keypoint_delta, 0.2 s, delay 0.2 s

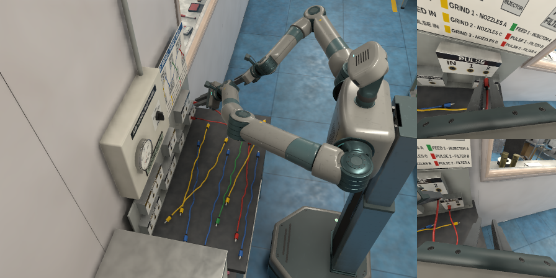R 81 1282 1507, -56 71 41, 59 0 81, 29. L -115 1316 1398, -63 67 40, 16 -40 90, 16. Base. Camera 1515, -3 75 66, 100 4 0

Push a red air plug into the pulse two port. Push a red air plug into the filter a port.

R500500500 L474499505498506487502494514 B500500500
